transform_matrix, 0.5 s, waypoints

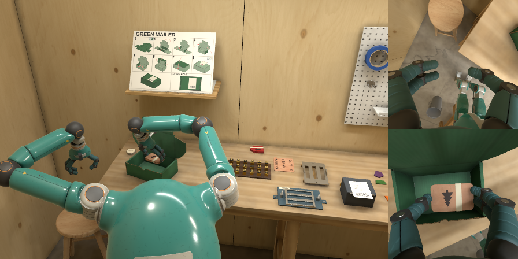R 549 23 935, 29 -29 -91, -62 -78 5, 75, tips 0 -50 146, 12 40 146, -12 46 147. L 436 340 960, 19 4 -98, 25 -97 1, 51, tips 0 35 132, 12 -33 132, -12 -33 132. Base. Camera -920 -23 1863, 88 -9 -47, -11 -99 -2
right matrix: 0.731 -0.618 0.291 0.549 -0.547 -0.785 -0.293 0.023 0.409 0.055 -0.911 0.935; gripper: 0.075; thumb: 0.000 -0.050 0.146; index: 0.012 0.040 0.146; middle: -0.012 0.046 0.147
left matrix: 0.950 0.247 0.192 0.436 0.244 -0.969 0.039 0.340 0.196 0.010 -0.981 0.960; gripper: 0.051; thumb: 0.000 0.035 0.132; index: 0.012 -0.033 0.132; middle: -0.012 -0.033 0.132
base: 0.000 0.000 0.000

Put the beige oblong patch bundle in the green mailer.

right matrix: 0.731 -0.613 0.301 0.584 -0.544 -0.789 -0.286 0.039 0.413 0.045 -0.910 0.850; gripper: 0.061; thumb: 0.000 -0.034 0.145; index: 0.012 0.034 0.146; middle: -0.012 0.028 0.145
left matrix: 0.950 0.247 0.192 0.436 0.244 -0.969 0.038 0.340 0.196 0.011 -0.981 0.961; thumb: 0.000 0.034 0.132; middle: -0.012 -0.033 0.133
